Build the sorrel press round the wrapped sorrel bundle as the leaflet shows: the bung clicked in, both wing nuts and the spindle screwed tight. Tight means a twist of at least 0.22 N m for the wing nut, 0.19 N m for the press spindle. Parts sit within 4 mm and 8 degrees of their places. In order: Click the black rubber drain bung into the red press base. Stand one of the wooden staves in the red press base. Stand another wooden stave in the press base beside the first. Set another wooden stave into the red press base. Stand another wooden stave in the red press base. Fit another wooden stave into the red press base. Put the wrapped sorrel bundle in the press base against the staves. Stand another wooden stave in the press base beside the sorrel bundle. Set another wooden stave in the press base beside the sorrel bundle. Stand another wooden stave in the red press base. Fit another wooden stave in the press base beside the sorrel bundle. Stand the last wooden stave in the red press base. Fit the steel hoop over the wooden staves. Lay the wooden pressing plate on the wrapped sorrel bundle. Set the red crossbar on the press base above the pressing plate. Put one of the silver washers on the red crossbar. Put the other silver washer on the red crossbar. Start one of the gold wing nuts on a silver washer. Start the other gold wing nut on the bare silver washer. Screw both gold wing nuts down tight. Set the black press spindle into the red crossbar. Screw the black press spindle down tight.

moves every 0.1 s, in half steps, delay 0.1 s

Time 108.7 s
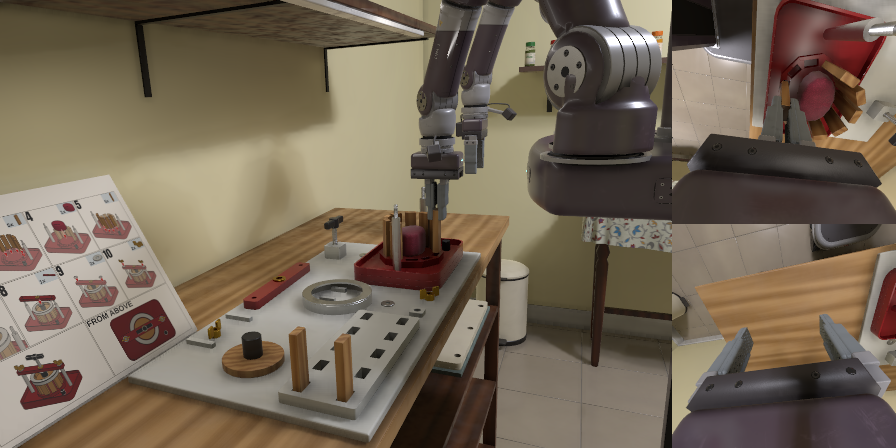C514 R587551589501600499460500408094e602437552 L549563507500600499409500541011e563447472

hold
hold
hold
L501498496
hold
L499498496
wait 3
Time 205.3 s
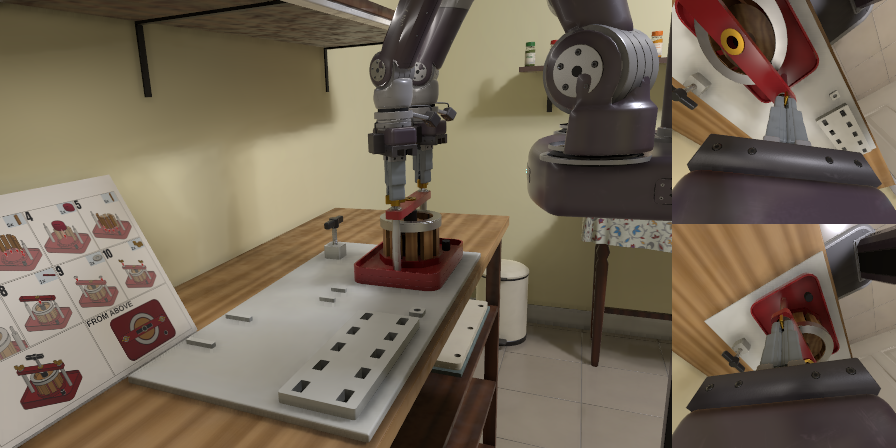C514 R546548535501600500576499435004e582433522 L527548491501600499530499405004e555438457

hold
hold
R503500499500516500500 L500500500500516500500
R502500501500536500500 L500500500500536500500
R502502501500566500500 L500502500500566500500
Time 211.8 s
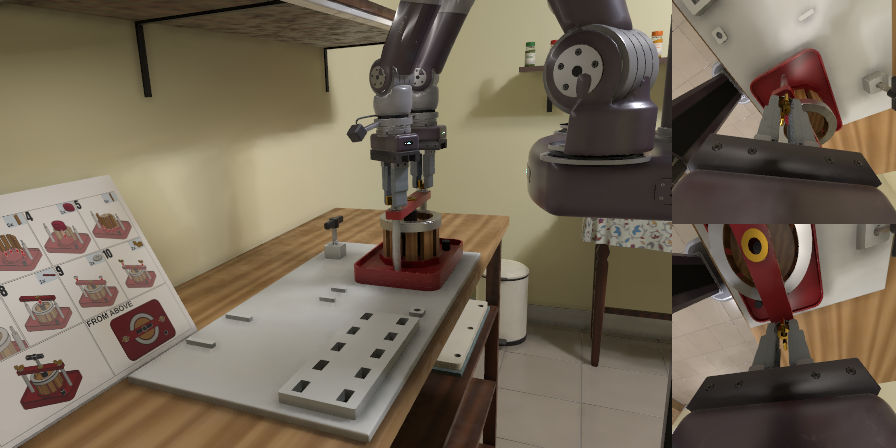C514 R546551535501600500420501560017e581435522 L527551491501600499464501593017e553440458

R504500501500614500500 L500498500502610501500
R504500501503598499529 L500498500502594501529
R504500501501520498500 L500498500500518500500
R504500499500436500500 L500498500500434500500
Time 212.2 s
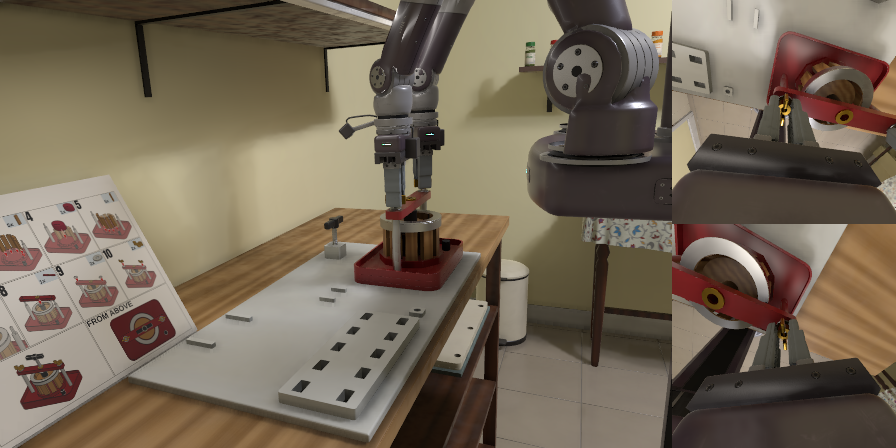C514 R546551535501600500488500599031e581435522 L527551491501600499542501591031e553440458

R503498499500398500500 L503498499500396500500
R503496499500390500500 L503498497499390502500
R501496498500390500500 L501498498499390502500
R501498498500390500500 L501498498500390500500
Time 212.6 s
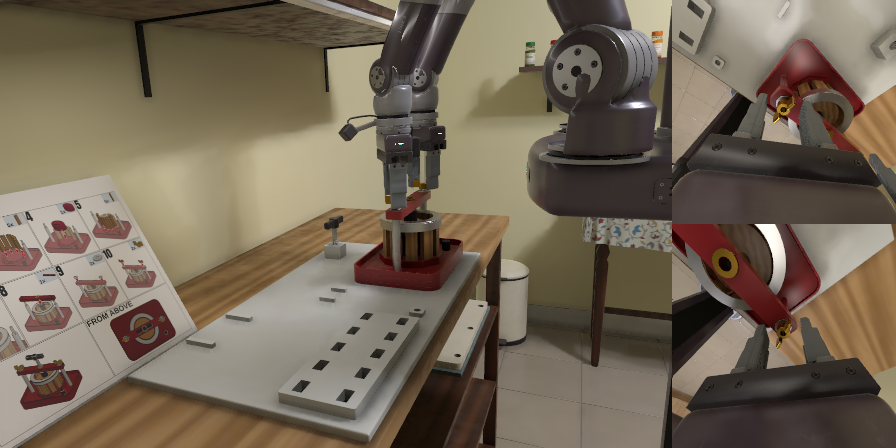C514 R546551536501600500423501564046e581435522 L527551491501600499469501595046e554440458

R501500498500390500500 L501498498500390500500
R503500499498390499500 L503498499500390500500
R503498499498390499500 L503498499500390500500
R501498498499390502500 L503498499500390500500
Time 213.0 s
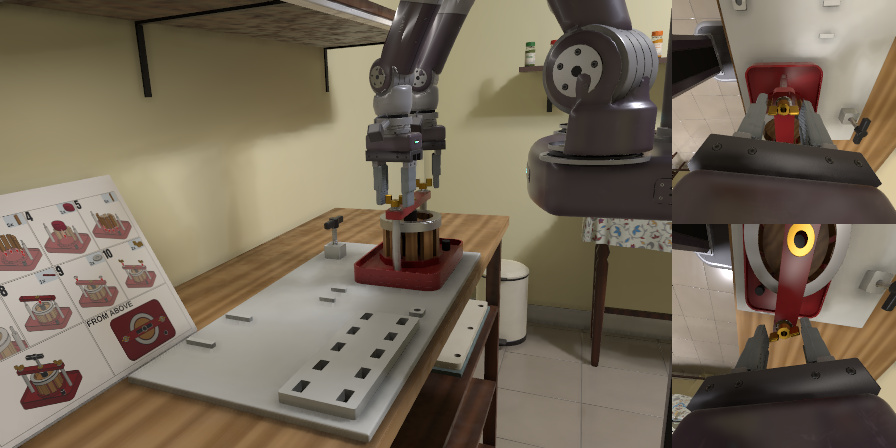C514 R546551536501600500400501497046e581435522 L527551491501600499413501549046e554439458

R501498498499390502500 L501498498500390500500
R503498499500390500500 L501500498498390499500
R503498499500390500500 L503500499498390499500
R501498498500390500500 L503498499500390500500
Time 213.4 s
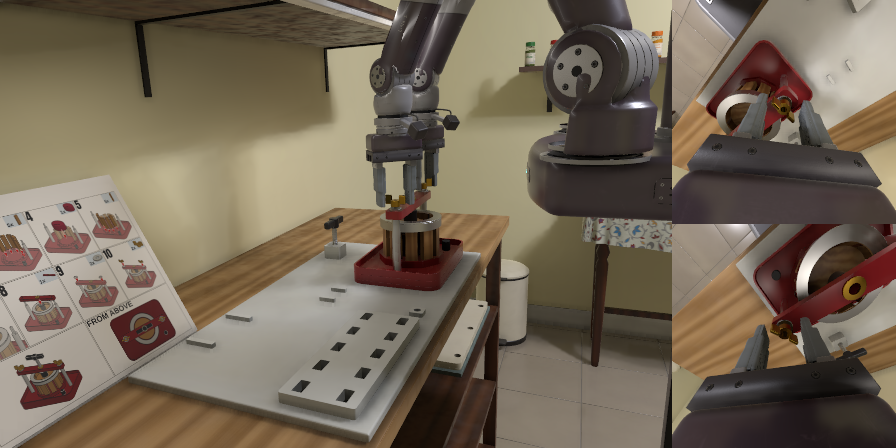C514 R546551536501600500436500423046e581435522 L526551491501600499405500468046e553440458

R501498498500390500500 L501498498500390500500
R501498498500398500500 L501498498500398500500
R503498499500436500500 L503498499500436500500
hold
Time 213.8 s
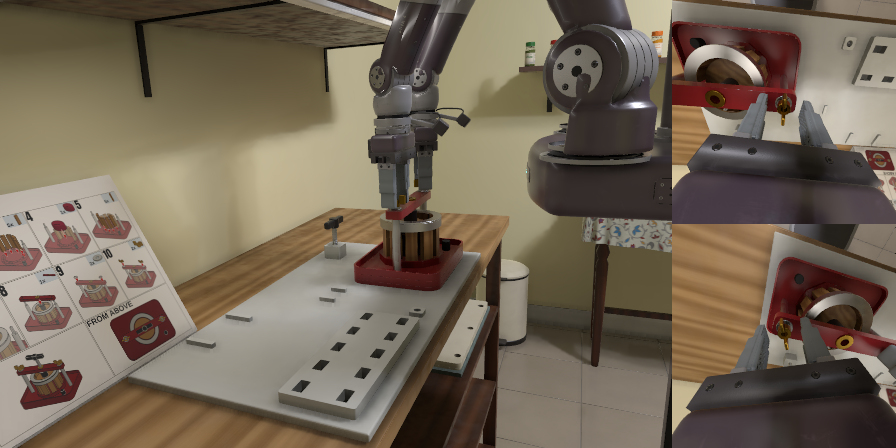C514 R546551535501600500512500401046e581435522 L526551491501600499458499409046e553440458

hold
hold
hold
R501498498
R499498497 L499500497
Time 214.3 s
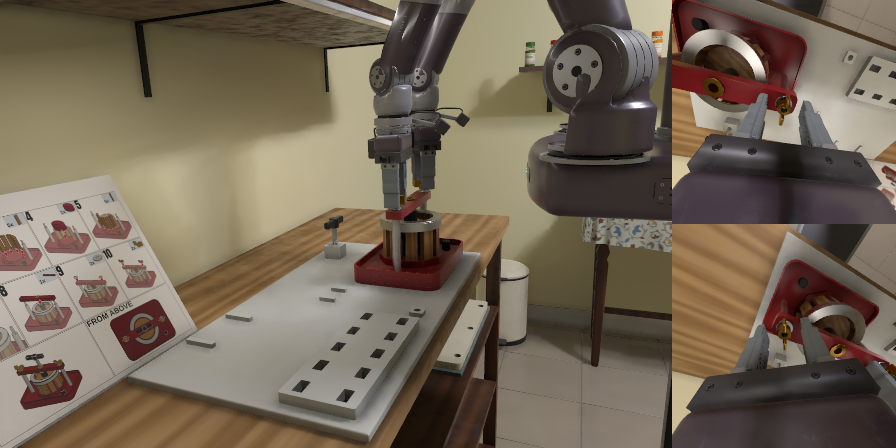C514 R546551536501600500521500402046e581435522 L527551491501600499467499406046e554439458

hold
L501498498
hold
R503498497
R503498497500506500460 L503498499500506500460
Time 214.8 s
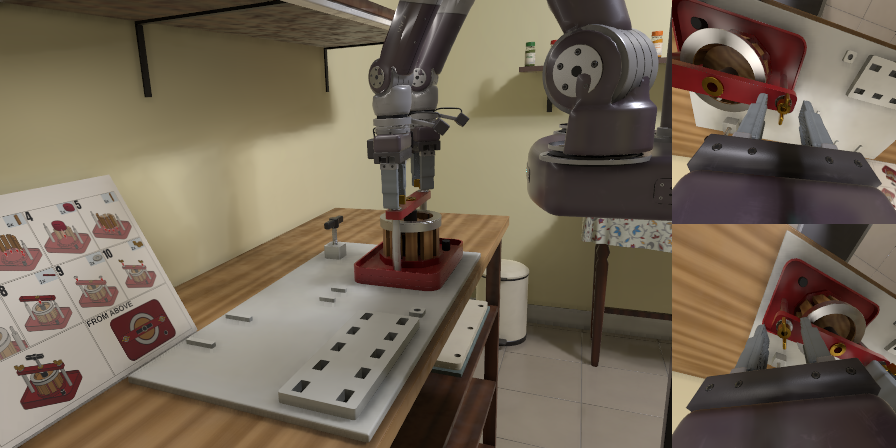C514 R546551535501600500521500402046e581435522 L526551491501600499467499406046e553440458

R503498499500546500460 L501498498500546500460
R501498498502588501469 L501498498502588501466
R501500498502606501500 L501500496502606501500
R501498498500610500500 L501500496500610500500
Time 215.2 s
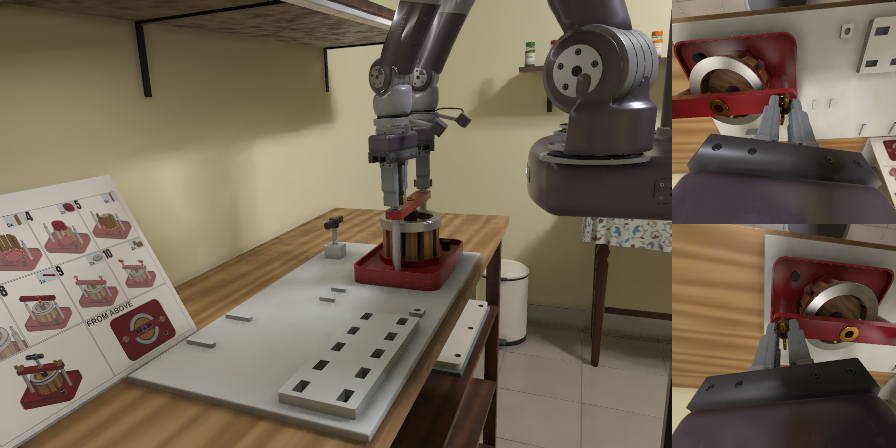C514 R546551535501600500477500403016e581435522 L526551491501600499430500429017e553440458

R501498498500610500500 L501498496500612500500
R501498498500610500500 L501498496500610500500
R501498498500610500500 L501498496500610500500
R501498498500612500500 L499498496502610501500
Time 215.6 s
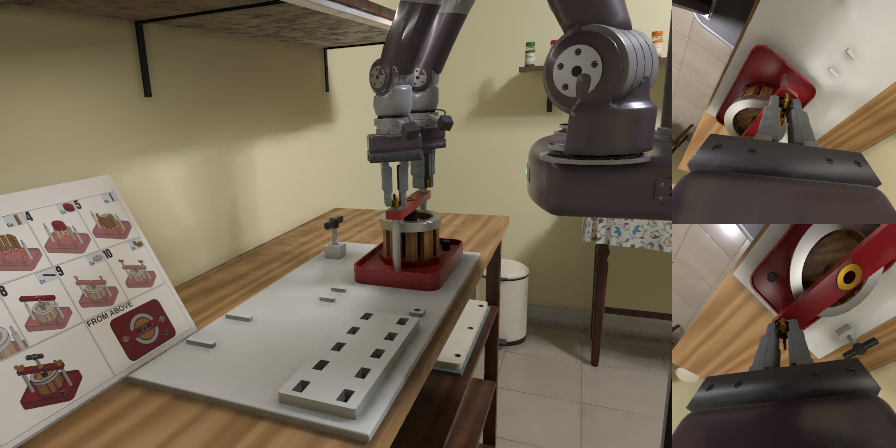C514 R546551535501600500412501452016e581435522 L527551492501600499400501505017e553440458

R501498498500610500500 L499498496500610500500
R501498498501610498500 L499498496500610500500
R501498498501610498500 L499498496500612500500
R501498498502610501500 L499498497500612500500
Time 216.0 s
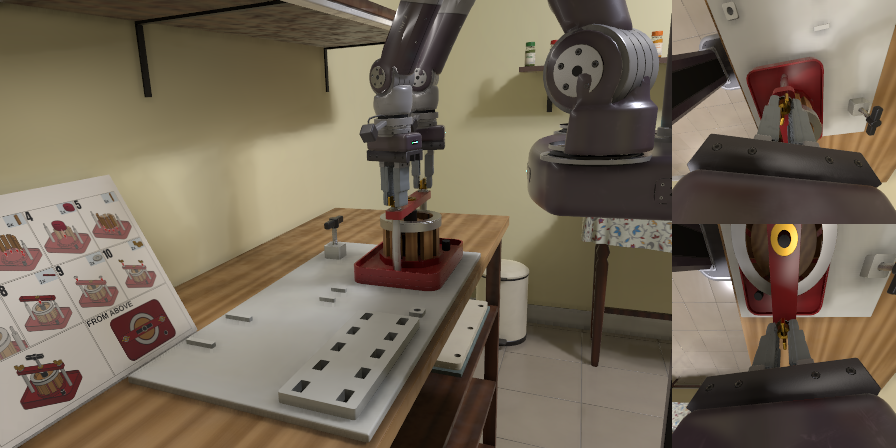C514 R546551535501600500406501533016e581435522 L527551491501600499437501577017e553440458

R503498499502610501500 L499498497502610501500
R503498499501610498500 L499498497502610501500
R501498498501610498500 L499498497502610501500
R501498498502594501529 L499498497502594501529
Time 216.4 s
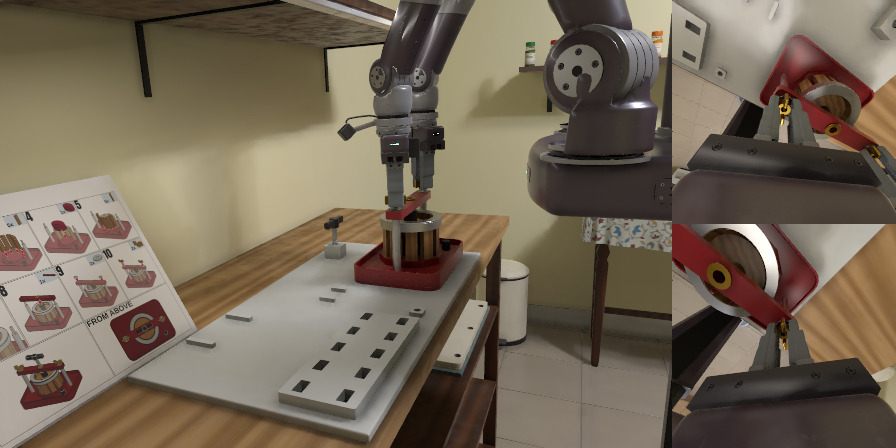C514 R546551535501600500471501596016e581435522 L527551491501600499526501597017e553440458

R501498498502518501500 L499498497501518503500
R503498499500436500500 L499498497499436502500
R503498497500396500500 L501498498500396500500
R503498499500388500500 L503498499500388500500
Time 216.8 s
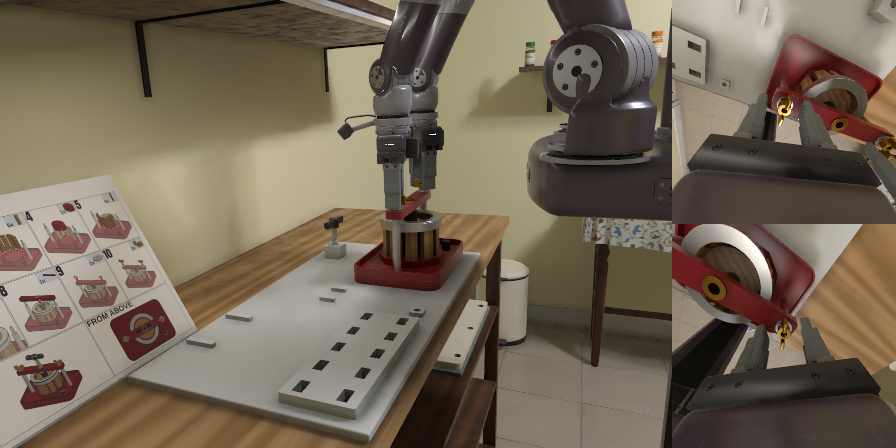C514 R546551535501600500457500590045e581435522 L526551491501600499510501599046e553440458

R503498499500390500500 L503498499500390500500
R503498499500390500500 L503498499500390500500
R501498498500390500500 L503498499500390500500
R501498498498390499500 L503500499500390500500
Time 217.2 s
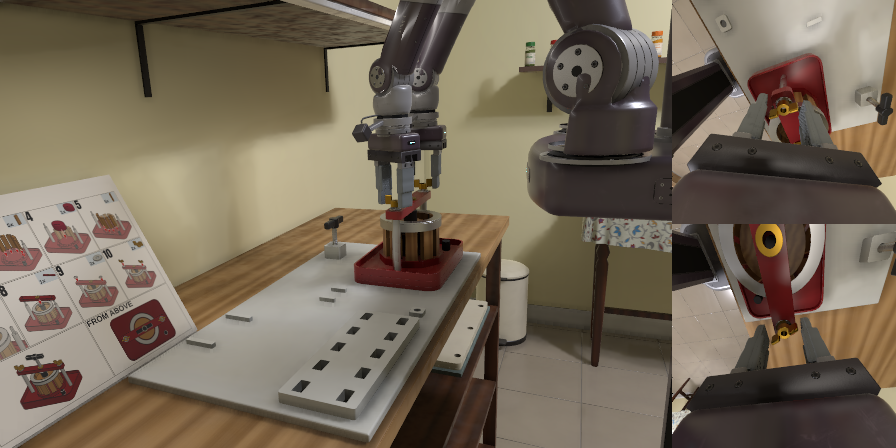C514 R546551535501600500401501517045e581435522 L526551491501600500425501566046e553439458

R501498498498390499500 L501500498498390499500
R503500499500390500500 L501498498498390499500
R503500499500390500500 L501498498500390500500
R503498499500390500500 L503498499500390500500
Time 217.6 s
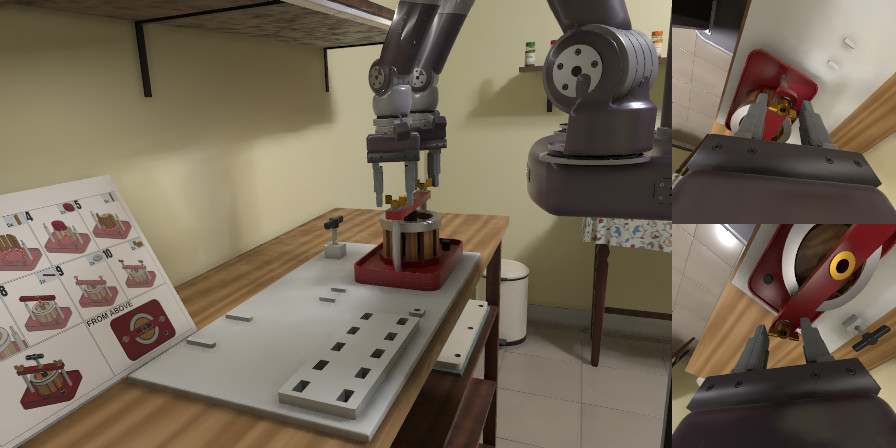C514 R546551535501600500421501438045e581435522 L526551491501600499401501489046e553440458

R501498498500390500500 L503498499500390500500
R501498498500390500500 L503498499500390500500
R503498499500390500500 L501498498500390500500
R503498499500406500460 L501498498500406500460
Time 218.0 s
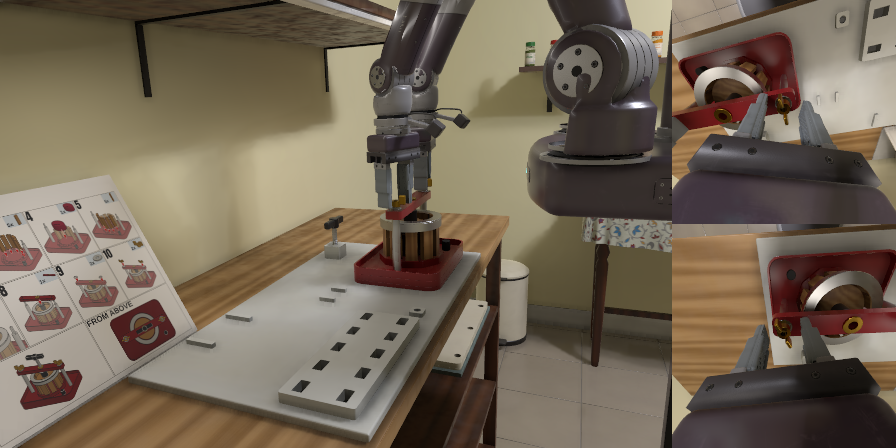C514 R546551535501600500483500401045e581435522 L526551491501600499434500425046e553439458

R501498498500484500460 L503498499500484500460
R501498498500566500466 L503500499500566500466
R501498498500604500500 L501500496500604500500
R501498498500610500500 L501498496500612500500
